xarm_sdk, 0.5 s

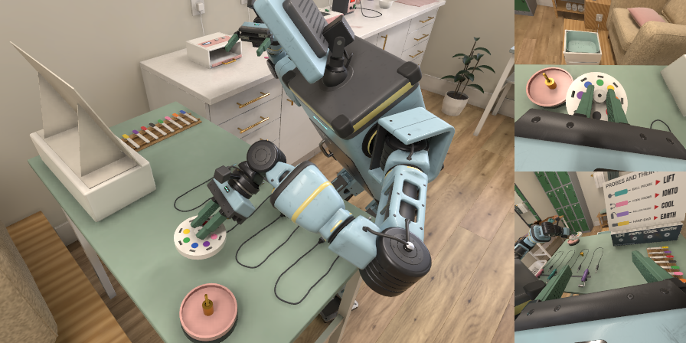R 303 -303 299, 73 62 -29, 64 -77 -5, 110. L 605 249 131, 78 9 -62, 12 -99 1, 23. Base. Camera 667 742 685, -28 -72 -63, -93 37 0
right.set_servo_cartesian([303.0, -303.3, 298.8, -170.3, -72.8, 30.5])
right.set_gripper_position(850)
left.set_servo_cartesian([604.8, 249.0, 131.1, 179.4, -52.0, 7.6])
left.set_gripper_position(181)
base.move(0.0, 0.0, 0.0)

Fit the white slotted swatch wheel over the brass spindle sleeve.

right.set_servo_cartesian([302.8, -303.2, 298.9, -170.3, -72.8, 30.5])
left.set_servo_cartesian([620.7, 333.9, 132.3, 179.4, -52.0, 7.7])
left.set_gripper_position(0)
base.move(-0.1, -0.2, 0.0)
